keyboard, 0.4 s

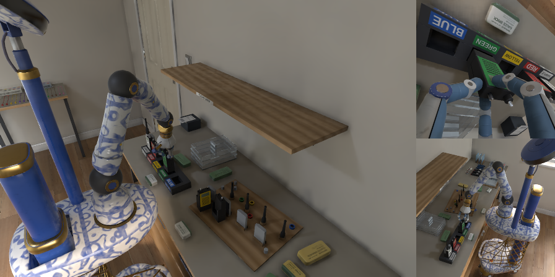R -226 749 1099, -9 95 28, -48 -29 83, 18, tips 0 -13 145, 17 9 146, -16 8 146. Base. Camera 915, -1 51 86, 100 2 0

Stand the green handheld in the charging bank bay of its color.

> f2 w1 q1 x14 index 1 1 1
